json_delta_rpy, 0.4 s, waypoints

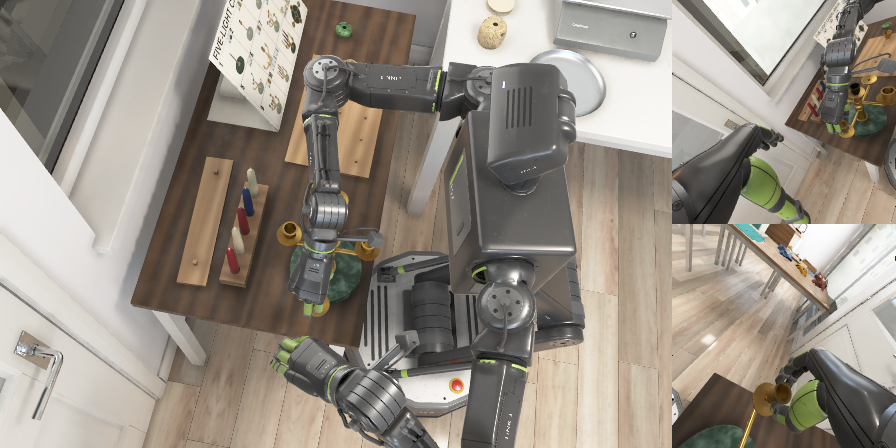R 363 134 181, 0 0 -100, 24 97 0, 22, tips 15 27 124, 24 64 125, 6 64 125, -10 43 55, -22 42 51. L 361 324 399, 0 0 -100, -76 64 0, 96, tips 15 12 123, 21 -106 124, 4 -106 125, -13 -107 122, -28 -104 102. Base. Camera 382 533 1448, -4 -41 -91, -100 -1 5

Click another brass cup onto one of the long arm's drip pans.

{"right": {"position": {"x": -0.8, "y": -0.1, "z": -11.5}, "rotation": {"roll": 0.1, "pitch": 0.0, "yaw": 0.1}, "grip": 0.08, "thumb": {"thumb_x": 1.3, "thumb_y": 17.8, "thumb_z": -5.1}, "index": {"index_x": -1.7, "index_y": -9.7, "index_z": -2.8}, "middle": {"middle_x": -0.3, "middle_y": -8.8, "middle_z": -3.2}, "ring": {"ring_x": -0.2, "ring_y": 0.3, "ring_z": -0.2}, "little": {"little_x": 0.5, "little_y": -0.5, "little_z": 0.3}}, "left": {"position": {"x": -0.2, "y": -0.2, "z": 0.2}}}
